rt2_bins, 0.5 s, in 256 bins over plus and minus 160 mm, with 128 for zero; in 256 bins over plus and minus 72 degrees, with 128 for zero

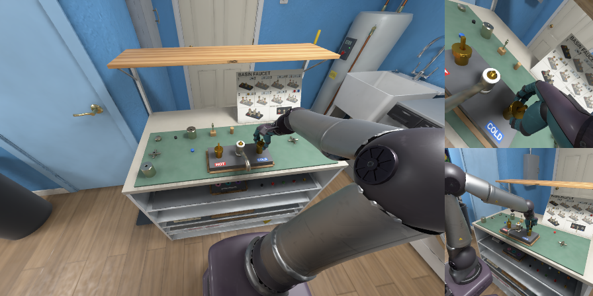R 489 -101 95, -1 0 -100, 96 27 0, 33, tips 15 23 124, 24 70 125, 6 71 125, -10 41 58, -21 41 52. Base. Head -7 46. Camera 21 143 580, 69 -9 -72, -13 -99 0

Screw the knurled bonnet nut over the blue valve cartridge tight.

0 128 128 128 128 129 73 207 128 127 128 128 128 128 128 128 128 128 130 127 128 128 128 128 128 128 128 128
